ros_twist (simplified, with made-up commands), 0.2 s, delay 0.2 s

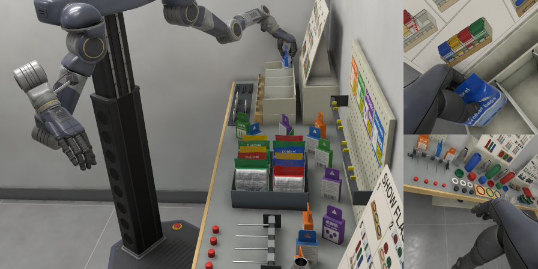R 290 -444 1109, 0 -1 -100, 100 0 0, 96, tips 15 -12 123, 21 106 124, 4 106 125, -13 107 122, -28 104 102. L 157 813 965, 5 2 -100, -89 -44 -6, 8, tips 15 -36 124, 21 -59 125, 4 -58 125, -12 -56 122, -28 -56 110. Base. Camera 1258 -972 1708, -61 63 -48, 75 65 -9

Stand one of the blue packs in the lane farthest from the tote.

right_twist: {linear: {x: 0.000, y: 0.000, z: 0.000}, angular: {x: 0.00, y: 0.00, z: 0.00}}
right_gripper: {position: 0.096}
right_thumb: {thumb_x: 0.000, thumb_y: 0.000, thumb_z: 0.000}
right_index: {index_x: 0.000, index_y: 0.000, index_z: 0.000}
right_middle: {middle_x: 0.000, middle_y: 0.000, middle_z: 0.000}
right_ring: {ring_x: 0.000, ring_y: 0.000, ring_z: 0.000}
right_little: {little_x: 0.000, little_y: 0.000, little_z: 0.000}
left_twist: {linear: {x: -0.001, y: -0.004, z: 0.122}, angular: {x: 0.00, y: 0.00, z: 0.00}}
left_gripper: {position: 0.000}
left_thumb: {thumb_x: 0.000, thumb_y: 0.000, thumb_z: 0.000}
left_index: {index_x: 0.000, index_y: 0.000, index_z: 0.000}
left_middle: {middle_x: 0.000, middle_y: 0.000, middle_z: 0.000}
left_ring: {ring_x: 0.000, ring_y: 0.000, ring_z: 0.000}
left_little: {little_x: 0.000, little_y: 0.000, little_z: 0.000}
cmd_vel: {linear: {x: 0.000, y: 0.000}, angular: {z: 0.00}}
